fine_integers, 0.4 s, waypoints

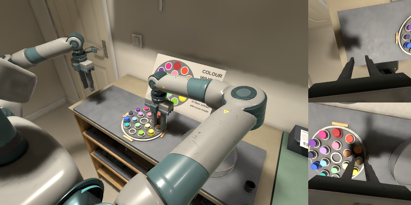R 555 -23 53, 0 0 -100, 0 -100 0, 35. L 506 425 146, 0 0 -100, 0 -100 0, 44. Base. Camera 54 -364 664, 64 47 -61, 58 -81 -1
55503,-2278,5278,-31408,51,12,3473,50581,42455,14606,-31412,19,-29,4373,0,0,0

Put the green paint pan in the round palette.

55492,-2262,6254,-31394,50,23,3472,50593,42463,14599,-31416,19,-27,4373,-6,8,0
